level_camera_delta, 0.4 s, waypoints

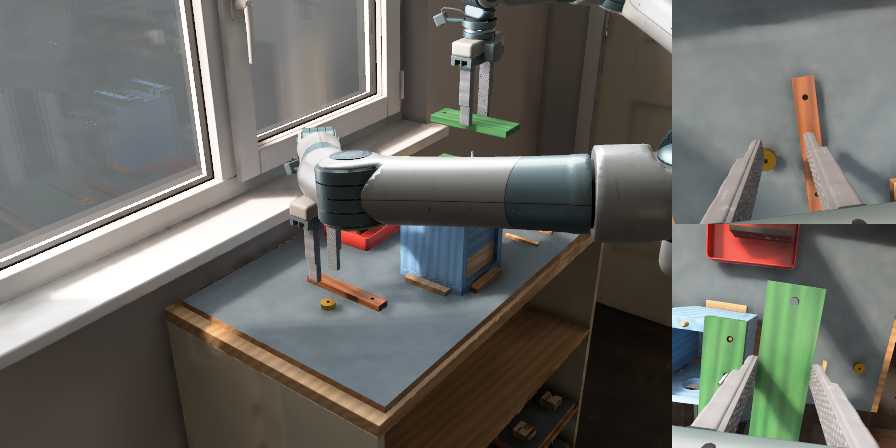R 273 508 1476, 0 100 0, 65 0 76, 58. L -53 735 1246, 0 100 0, 65 0 76, 45. Base. Camera 816, -2 45 89, 100 4 0

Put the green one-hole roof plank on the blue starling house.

R453491377499500500489 L500500500500500500500 B500500500
